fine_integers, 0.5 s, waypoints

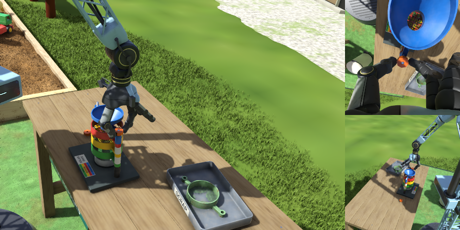R 485 361 985, 0 0 -100, 19 98 0, 28, tips 0 -27 176, 30 123 159, 0 25 178, -30 125 157. Base. Camera 1096 -392 1652, -41 75 -52, 83 54 12
48473,36067,98510,-3021,-31255,29,2841,0,-2674,17582,3034,12280,15877,0,2497,17783,-3034,12465,15709,0,0,0

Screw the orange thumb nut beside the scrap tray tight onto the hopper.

48445,36160,98542,-18346,-25496,-42,936,0,-1722,17253,3034,11449,16576,0,1053,17242,-3034,11779,16305,3,2,-2
